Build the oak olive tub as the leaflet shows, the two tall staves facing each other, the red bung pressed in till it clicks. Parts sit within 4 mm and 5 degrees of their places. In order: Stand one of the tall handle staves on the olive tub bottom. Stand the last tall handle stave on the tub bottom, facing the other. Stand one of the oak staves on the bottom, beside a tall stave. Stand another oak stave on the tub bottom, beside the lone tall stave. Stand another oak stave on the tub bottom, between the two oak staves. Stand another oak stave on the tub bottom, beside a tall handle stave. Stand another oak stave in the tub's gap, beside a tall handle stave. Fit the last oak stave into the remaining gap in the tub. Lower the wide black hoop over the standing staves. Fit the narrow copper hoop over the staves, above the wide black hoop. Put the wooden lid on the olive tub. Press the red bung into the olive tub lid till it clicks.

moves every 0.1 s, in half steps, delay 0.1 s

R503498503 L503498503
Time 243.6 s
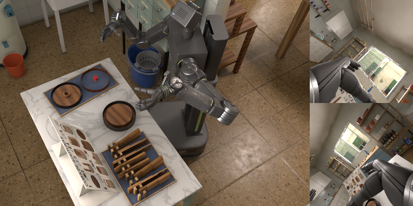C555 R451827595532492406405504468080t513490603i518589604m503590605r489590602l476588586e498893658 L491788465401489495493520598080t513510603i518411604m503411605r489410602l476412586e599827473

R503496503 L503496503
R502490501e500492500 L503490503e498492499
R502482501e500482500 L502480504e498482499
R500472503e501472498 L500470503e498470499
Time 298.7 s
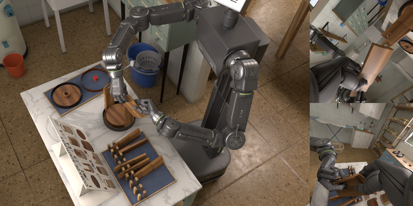C555 R479801471535594502486507401007t513529605i520549606m505549606r492533555l482533550e492765563 L488813470401498513487506401003t513468604i520452606m506452605r491464547l482465543e601824438

Ri500494500m500500499
Rt501511496i499495498m500494497
R502498503t504530484i497486493m499484491r500501499l500500498 Lt507456466
Rt508544468i495477486m498476485r500500497
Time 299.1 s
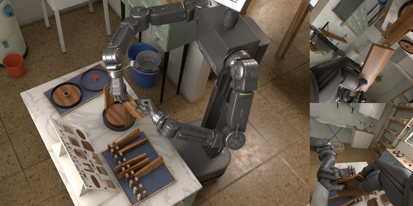C555 R479801471535594502486507401003t513531605i520547606m506548606r492533555l482533550e492765563 L488813470401498513487506401003t513468604i520452606m506452605r491464547l482465543e602824438

Rt509546462i494475484m498475482l501500498
Rt509545463m499474482r500500498l501500498
Ri494475485r500500498
Rt508544464r500500498l500500498
Rr500500498l500500498
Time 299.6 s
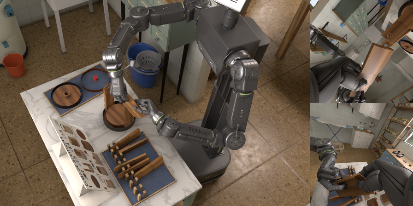C555 R479801471535594502486507401001t513533604i520546605m505547605r492533551l483533547e492765563 L488813470401498513487506401003t512468604i520452606m506452605r491464547l482465543e601824438

Lt505463477i495521489m498519488
Rr499500498l500500498 Lt501486495i498508497m499507497
L504500502t500501500i500499500m500499500
Lt500501500i500499500m500499500
Lt500501500i500498500m500498500
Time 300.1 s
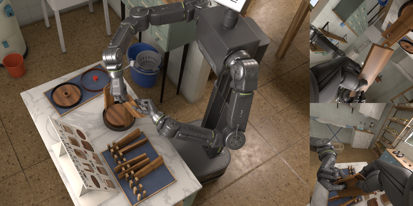C555 R479801471535594502486507401001t513533604i521547605m505546605r492533549l482533544e492765563 L488813470401498513487506401007t512471605i520451606m505450606r491464547l482465543e602824438

Rr500501499l500501499 Lt500501499i500498499m500498499
Lt500505499i500495499m500495499r500500501l500500501
Lt500507500i499493499m500493500r500501504l500501503
L504498502i500495500m500495500r500501503
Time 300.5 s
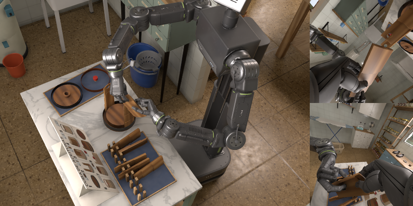C555 R479801471535594502486507401001t513533604i521547605m505546605r492534548l482534543e492765563 L488814470401498513487506401011t512472604i520448605m506448605r491464547l482465543e602824438

L516498501i500498500m500499500r500501506l501501504e509496492
R502500503i493474484r500501499l500501500 L529498500t500501500l501501503
R499506503501506502500 L559504494499500498500l501501503
R496516505503514505500 L578514490501498494500r500500502e575498504
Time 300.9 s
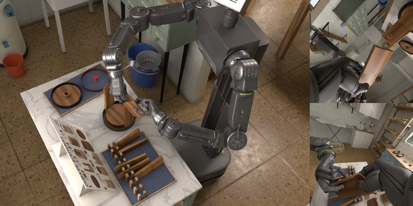C555 R479801471535594502486507401001t513533604i520547605m505546605r492534548l482534543e492765563 L490814469401498513487506401022t512478604i520443605m506444605r491466553l482467548e604824437

R488534508507528510500 L561548490506490481500l500500501e567504513
R479550512509540513500m498475483r500501500 L527582489512482465500l500500501
R470566513511550519500 L493606490516474453500
R465574516512556521500e497488509 L477616491518472449500
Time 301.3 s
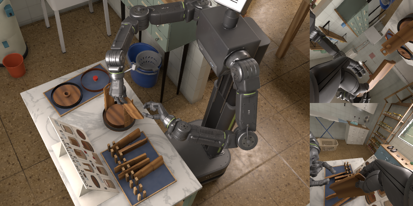C555 R476808472529596500467510406001t513533604i520547605m505547605r492535547l482535543e491765566 L500824467401511506495512401021t512478604i520443605m506444605r491466555l482467550e615823438

R461578521512558521500e498486504 L473618489518472449500
R460576530512560521500e499494498 L475618488518472449500
R457576544513560523500e499502498 L475616488517472447500
R450576558513560523500 L475616488519472446500
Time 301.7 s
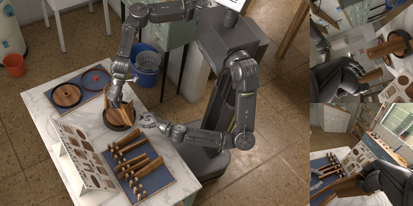C555 R469821475518598500439511421001t513533604i520547605m505547605r492536547l482535543e491764567 L496844464408538494515521403021t512478604i520443605m506444605r491466555l482467550e612822436

R443574576512560521500 L472616488519472446500
R437572592514558520500 L470616489518474449500
R435572600514556520500e498528518 L473612489516476453500
R435570603514554520500e500526514 L477602491514478457500
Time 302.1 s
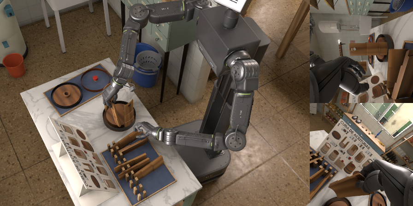C555 R459835487505600503414506449001t513533604i520547605m505547605r492536547l482535543e490767569 L491866461426566486538523410021t512478604i520443605m506444605r491466555l482467550e602822436

R435568600512552518500 L487580495510484469500
R442566593511548517500 L494554499
R458564570509536513500 L501530502
R476558543506522508500
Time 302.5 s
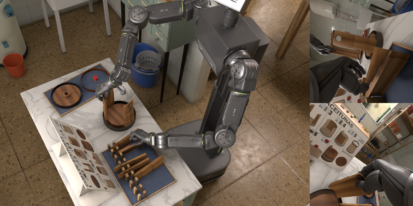C555 R447847504497599510402499479001t513533604i520547605m505547605r492536547l482535543e490772572 L488882460443581485551520416021t512478604i520443605m506444605r491466555l482467550e593824441

R490544521
R498528508501504502500
R502514503
hold
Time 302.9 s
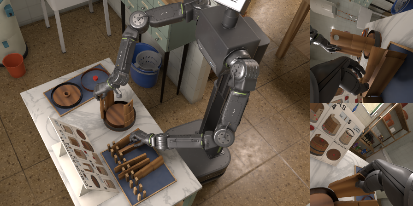C555 R443856509494599513401496488001t513533604i520547605m505547605r492536547l482535543e491778571 L488884460443581485551520417021t512478604i520443605m506444605r491466555l482467550e593825441

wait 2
L501498502
hold
R501496502
R500496500
Rt507544465i493473483
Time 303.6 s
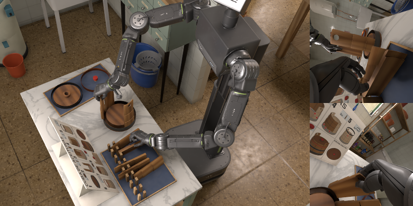C555 R443857509494599513401496489001t513533604i520547605m505547605r492536547l482535543e492778570 L488884460443581485551520417021t512478604i520443605m506444605r491466555l482467550e592825441

hold
hold
R504498502
R505500504 L502500503
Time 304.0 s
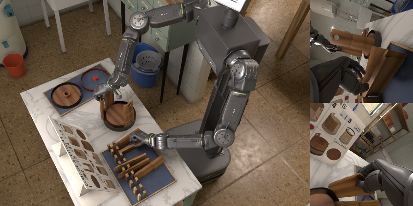C555 R443857509494599513401496489001t513533604i520546605m505547606r492536547l482535543e492778570 L488884460443581485551520417021t512478604i520443605m506444605r491466555l482467550e592825441

R507502507 L504504502
R507504510502500499500 L504508502500498500500
R507504510 L504510502
R507504507502502499500 L503512505502498499500
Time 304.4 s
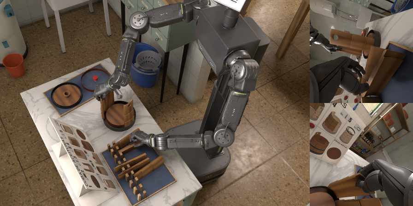C555 R444858510494599514401496489001t513533604i520546605m505547606r492536547l482535543e492779571 L488885460444581484552520417021t512478604i520443605m506444605r491466555l482467550e592825442

R507504507502502499500 L505512504
R507504507 L505512504
R508504509502500499500 L502510503
R506506508 L502510503
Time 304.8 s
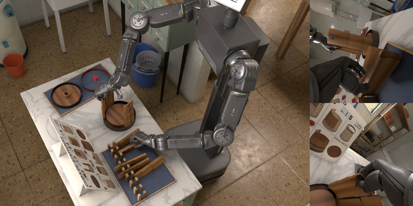C555 R445859511495599515401497489001t513533604i520546605m505547606r492536547l482535543e492779571 L489887460444582485552521417021t512478604i520443605m506444605r491466555l482467550e592826443

R503508505 L501510504
R502510503e502502492 L501510504
R503510501 L499510506
R503510501 L499512503
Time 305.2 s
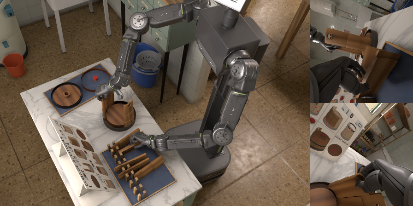C555 R445861512495599515401497489001t513533604i520546605m505547606r492536547l482535543e492780571 L489889461444581485552521417021t512478604i520443605m506444605r491466555l482467550e592827445

R503510501 L499512503
R501510502 L501510504
R501510502 L499510506
R499510503 L499510506
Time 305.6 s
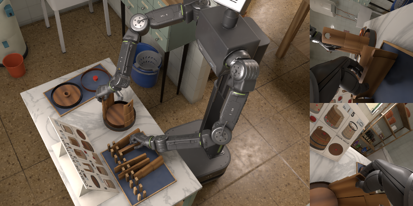C555 R445863512496599515401497489001t513533604i520546605m505547606r492536547l482535543e492781570 L488892461444582485552521417021t512478604i520443605m506444605r491466555l482467550e591828446

R501510502 L499510506
R501510502 L501510504
R501510502 L501508504
R501510502
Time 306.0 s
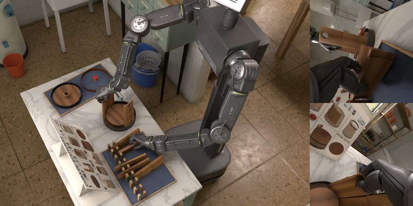C555 R445865512495599515401497489001t513533604i520546605m505547606r492536547l482535543e493783569 L488894462444581485552521417021t512478604i520443605m506444605r491466555l482467550e589829449

R504510502
R504510502
R503508501
R501504502
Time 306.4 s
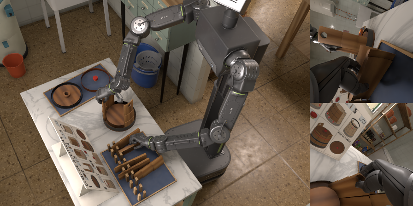C555 R445867512496599515401497489001t513533604i520546605m505547606r492536547l482535543e493784569 L488895462444582485552521417021t512478604i520443605m506444605r491466555l482467550e589829449

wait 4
R502502503
R502504503
hold
hold
R499502503t504536477i495478488m498480488 Lt500498500i500502500m500502500
R499500503t501514495i498492497m500493497 L501496502t500496500i500505500m500504500
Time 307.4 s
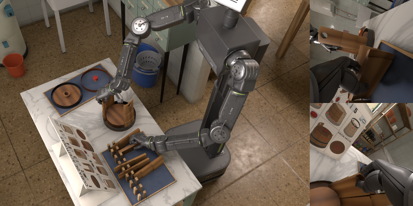C555 R445868512495599515401497489001t513533604i520546605m505547606r492536547l482535543e493784568 L488894462444581485552521417021t512478604i520443605m506444605r491466555l482467550e589829449

Rt500499500i500501500m500501500 Lm500505500
Rt500499500 Lt500496500i500505500m500505500
Rt500499500i500502500m499502500 L501498502t500497500i500505500m500505500
Rt500499500i500502500m500502500 Lt500497500i500505500m500505500
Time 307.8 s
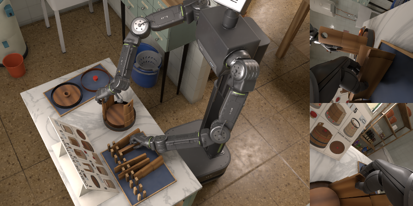C555 R444868512495599515401497489005t513531605i520548605m506548606r492536547l482535543e493784568 L488894462444581485552521417012t513474604i520448605m506449605r491466555l482467550e589829449

Rt500495500i500506500m500505500r500499501l500500501 Lt500497500i500505500m500503500
Rt500488499i500511499m500510499r500498503l500499503 Lt500501500i500505500m500499500
Rt500485500i500515500m500514500r500499505l500499502 Lt501490497i499505498m499505497
R503496501t500488500m500511500r500499504l501498504 L503496501t504471486i496514493m499515492r500500498l500499498
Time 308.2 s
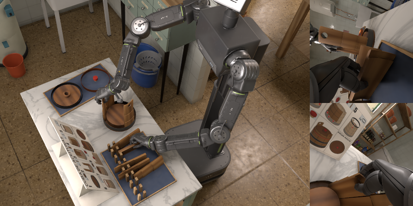C555 R444868512495599515401497489020t513523604i520556605m505556605r492534549l481534545e493785569 L488894462444581485552521417008t512473605i521453606m506451605r491466555l482467550e589829449

R503488501i500506500l500500503 L503486501t507457471i494521487m498522486l501500498
R504472502r500500502 L501468502t509455466i495524486m500523485r500500497
R508444497499502498500r500500502l500500501 L500432500500500500500l501500498
R515420490495502496500l500500501e486450515 L501402502502498499500t508457467i495524486r500500498
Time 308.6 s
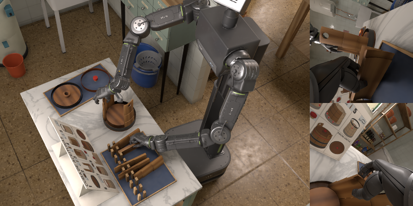C555 R445866512495599515401497489037t513514605i520565605m505564606r492534552l481534548e493783569 L488892462444582485552520417004t512470604i520454605m504453604r491466553l482467548e590828447

R534412475484504491500r500500502l501499502e485446517 L501382504509492492500i495525485m499523484r500500498l500500498
R553414457473506485500 L496384508517482486500t507458468m499524484r500500498l500500498
R567422445465508480500 L490410510527472476500
R573426440463510477500 L488442511535462469500r500500498l500499498
